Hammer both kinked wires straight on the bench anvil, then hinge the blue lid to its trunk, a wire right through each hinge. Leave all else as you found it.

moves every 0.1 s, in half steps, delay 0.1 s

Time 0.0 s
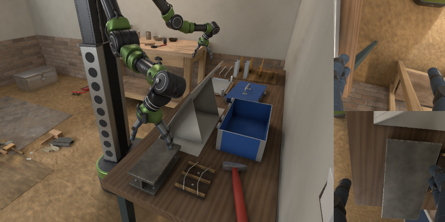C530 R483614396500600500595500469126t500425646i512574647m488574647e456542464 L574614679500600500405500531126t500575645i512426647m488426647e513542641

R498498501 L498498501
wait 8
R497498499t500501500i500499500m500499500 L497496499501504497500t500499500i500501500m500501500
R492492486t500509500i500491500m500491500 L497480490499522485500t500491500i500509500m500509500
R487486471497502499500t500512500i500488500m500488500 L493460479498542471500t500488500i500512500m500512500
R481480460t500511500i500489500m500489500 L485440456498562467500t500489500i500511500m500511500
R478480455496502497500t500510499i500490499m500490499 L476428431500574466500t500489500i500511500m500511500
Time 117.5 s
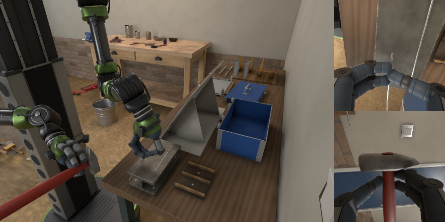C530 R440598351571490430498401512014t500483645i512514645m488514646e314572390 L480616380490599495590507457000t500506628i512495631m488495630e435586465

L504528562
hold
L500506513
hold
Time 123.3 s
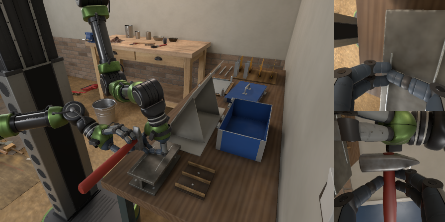C530 R468600376587488453494401515014t500484644i512515646m488515646e336583382 L481623392470594516583534455000t500505627i512494630m488494630e440585462

hold
hold
hold
hold
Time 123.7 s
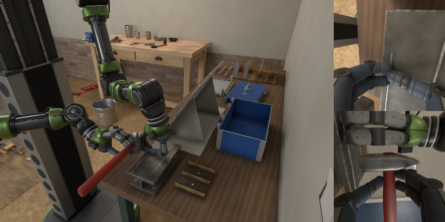C530 R467606378587492452498401512014t500484644i512515646m488515646e336583380 L481623392470594516583534455000t500505627i512494630m488494630e440585462

R508438485492498489500
R516388471486496478500 L497510504
R515386469485496476500
R511446483493498488500
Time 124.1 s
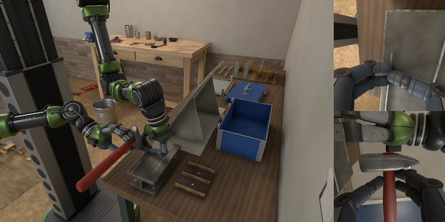C530 R468597375587485453492402516014t500484644i512515646m488515646e335583381 L481623392470594516583534455000t500505627i512494630m488494630e439585462

R522602507510502519500
R533712523523504542500
R516604512511502521500
R486424496492498486500
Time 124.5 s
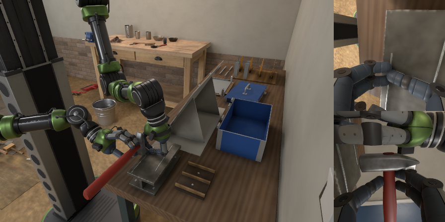C530 R472611376588495452500401512014t500484644i512515646m488515646e338584384 L481623392470594516583534455000t500505627i512494630m488494630e440585462

R464390501490498481500
R459466517497500495500
R470538525504500507500
R484546517
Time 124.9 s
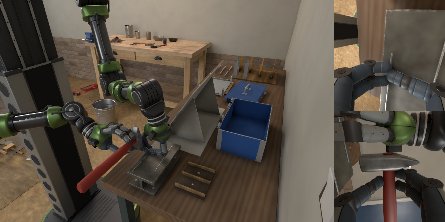C530 R467602376588489453495401514014t500484644i512515646m488515646e335583382 L481623392470594516583534455000t500505627i512494630m488494630e440585462

R496522509502500504500
hold
hold
hold
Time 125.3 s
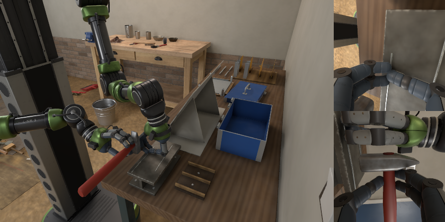C530 R466606378588492453497401513014t500484644i512515646m488515646e336583380 L481623392470594516583534455000t500505627i512494630m488494630e440585462

R509440484494500489500
R518392470487500480500 L497510504501500502500
R518390470487500480500
R514450483494500489500
R524604507510502519500
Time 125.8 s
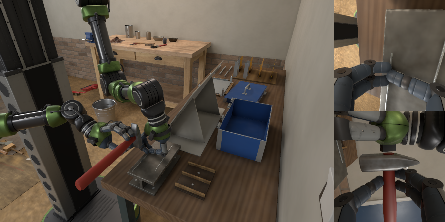C530 R468595375587484453490402517014t500484644i512515646m488515646e335583382 L481623392470594516583534455000t500505627i512494630m488494630e440585462

R533712523524504540500
R516604512510502519500t500526487i500475487
R486422494492498486500
R462390500488498482500t500525488i500472486
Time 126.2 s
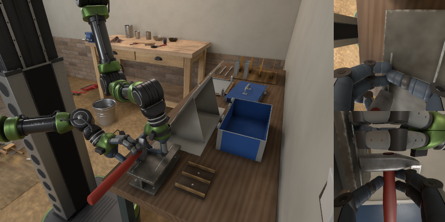C530 R473613376587495452501401511014t500484644i512516647m488515646e341585384 L482623392470594516583534455000t500505627i512494630m488494630e440585462

R458462516497500495500i500475488
R469536523504502507500
R484544517505502509500
hold
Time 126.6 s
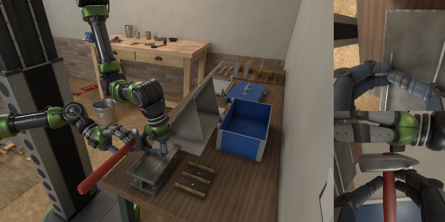C530 R467605377587490452496401513014t500483644i512515646m488514646e336583380 L482623392470594516583534455000t500505627i512494630m488494630e440585462

hold
hold
hold
R501498502 L497500504
L497488504
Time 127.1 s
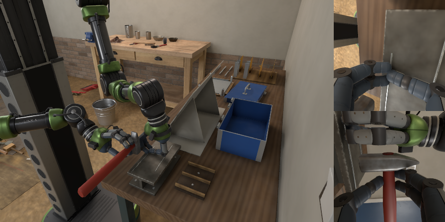C530 R466606378587492452498401513014t500483644i512515646m488514646e336583380 L482623392470594516583534455000t500505627i512494630m488494630e440585462

L497474504
L497462504
L497466504
hold
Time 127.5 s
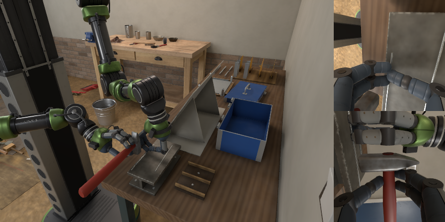C530 R467606378587492452498401513014t500483644i512515646m488514646e336583380 L481620392469594517582535456000t500505627i512495631m488494630e440585462

hold
hold
hold
hold
R496454472500506491500 L498484501
